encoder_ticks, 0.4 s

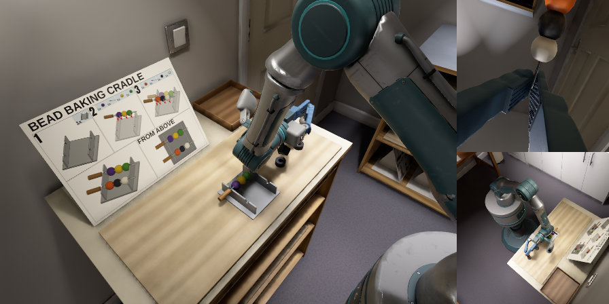R joints 17 51 113 -93 89 164, 435 -382 166, -25 -97 0, 97 -25 1, 2. Torso joints 227. Camera 306 313 661, 35 -61 -71, -88 -48 -2
2241,2631,3328,995,3065,3917,2,227

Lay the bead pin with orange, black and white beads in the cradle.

2240,2617,3333,995,3065,3908,0,227
